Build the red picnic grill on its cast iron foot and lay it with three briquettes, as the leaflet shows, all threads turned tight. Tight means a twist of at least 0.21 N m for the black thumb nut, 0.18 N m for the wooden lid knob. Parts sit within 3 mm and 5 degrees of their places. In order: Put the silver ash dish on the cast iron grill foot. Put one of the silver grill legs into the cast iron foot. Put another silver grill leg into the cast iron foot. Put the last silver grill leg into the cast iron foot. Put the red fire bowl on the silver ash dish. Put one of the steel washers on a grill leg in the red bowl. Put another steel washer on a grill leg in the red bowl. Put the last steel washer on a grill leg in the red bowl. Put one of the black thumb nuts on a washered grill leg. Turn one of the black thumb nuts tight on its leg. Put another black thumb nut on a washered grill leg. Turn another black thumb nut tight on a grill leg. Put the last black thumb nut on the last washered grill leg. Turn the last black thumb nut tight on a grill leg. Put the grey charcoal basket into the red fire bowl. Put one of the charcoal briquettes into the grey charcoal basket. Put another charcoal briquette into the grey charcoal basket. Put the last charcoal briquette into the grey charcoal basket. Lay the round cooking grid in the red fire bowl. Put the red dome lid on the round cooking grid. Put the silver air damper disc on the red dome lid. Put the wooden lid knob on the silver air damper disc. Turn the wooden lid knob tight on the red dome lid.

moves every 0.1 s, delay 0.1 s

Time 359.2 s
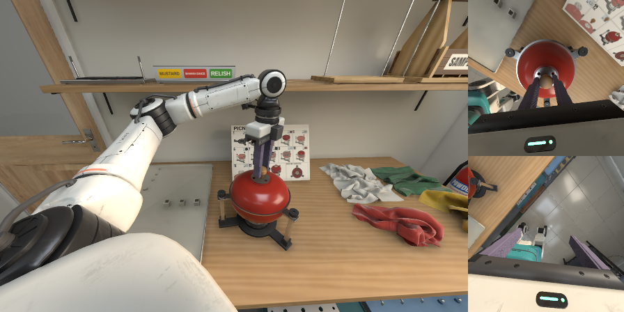C530 R574535241500600500565500424128e584484168 L518576356500600500581500559034e447528346 E550530

L500502500500554500500e499501500
L500502500500554500500
L500502500500554500500
L500502499500554500500
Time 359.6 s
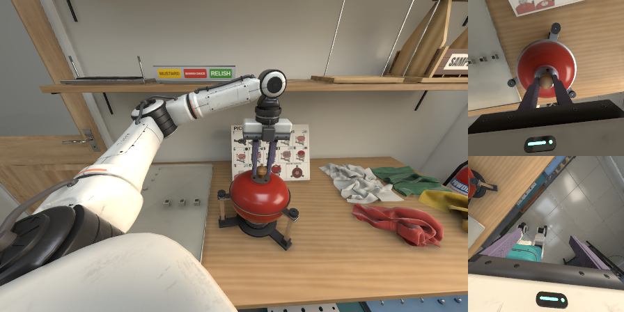C530 R574534241500600500565500424128e584484168 L518576356500600500596500470034e447529347 E550530

L500501499500554500500e499501500
L500501500499554500500
L500501500499554500500
L500501500500554500500
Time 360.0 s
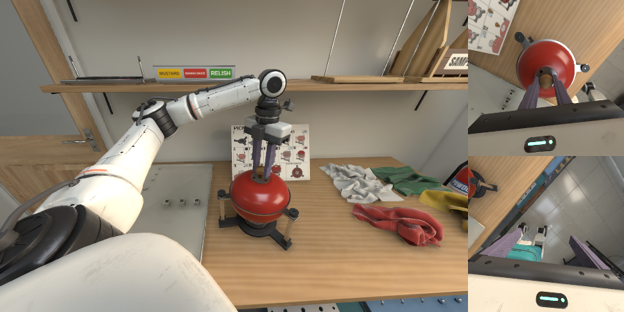C530 R574534241500600500565500424128e584484168 L518576356500600500552500414034e447530347 E550530

L500501500500554500500e499500500
L500501500500554500500
L500501500500554500500
L500501500500554500500
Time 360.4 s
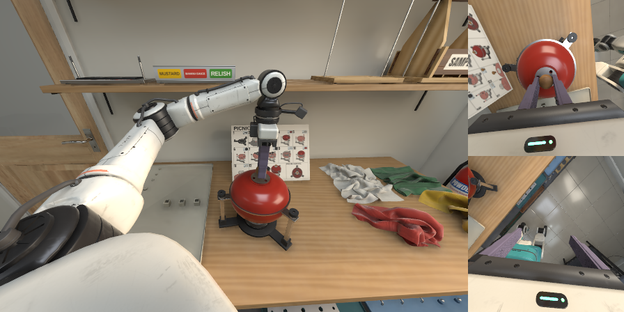C530 R574535241500600500565500424128e584484168 L518576356500600500471500404034e447531347 E550530

L500501500500554500500e499501500
L500501500500554500500
L500501500500553500500
L500501500500553500500
